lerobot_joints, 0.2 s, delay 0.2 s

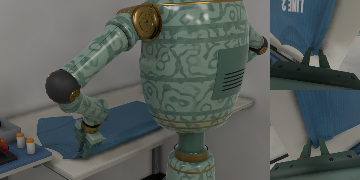R joints -8 64 -47 126 22 -66 -1, 266 -305 29, 43 0 -91, 91 0 43, 26. L joints -6 67 -50 125 20 -63 0, 265 310 28, 43 0 -90, -90 1 -43, 25. Torso joints 428. Base. Camera -793 1041 614, 70 -66 -27, -69 -72 -2
{"right_j1.pos": -8.1, "right_j2.pos": 64.3, "right_j3.pos": -47.1, "right_j4.pos": 125.6, "right_j5.pos": 21.6, "right_j6.pos": -66.0, "right_j7.pos": -1.4, "right_grip.pos": 24, "left_j1.pos": -6.0, "left_j2.pos": 66.5, "left_j3.pos": -50.2, "left_j4.pos": 125.2, "left_j5.pos": 20.3, "left_j6.pos": -63.4, "left_j7.pos": 0.1, "left_grip.pos": 23, "t1.pos": 427.6, "forward.pos": 0.0, "left.pos": 0.0, "turn_left.pos": 0.0}

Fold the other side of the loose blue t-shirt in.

{"right_j1.pos": -10.5, "right_j2.pos": 67.0, "right_j3.pos": -46.6, "right_j4.pos": 129.7, "right_j5.pos": 21.3, "right_j6.pos": -68.0, "right_j7.pos": 1.4, "right_grip.pos": 24, "left_j1.pos": -8.2, "left_j2.pos": 69.5, "left_j3.pos": -49.8, "left_j4.pos": 129.4, "left_j5.pos": 20.3, "left_j6.pos": -64.7, "left_j7.pos": 2.7, "left_grip.pos": 23, "t1.pos": 427.6, "forward.pos": 0.0, "left.pos": -0.1, "turn_left.pos": 0.0}
